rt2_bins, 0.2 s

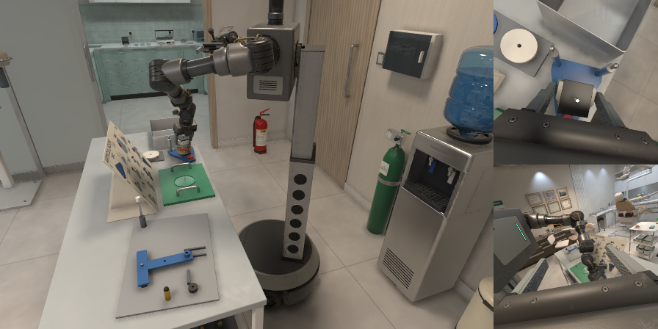R 433 -243 514, -2 100 -7, 100 2 -2, 110. L 516 6 98, 33 -29 -90, -67 -74 0, 74. Base. Camera -125 1345 749, 19 -85 -48, -98 -22 0

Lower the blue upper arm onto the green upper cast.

0 128 128 128 128 128 128 0 124 132 141 128 128 128 83 128 128 128
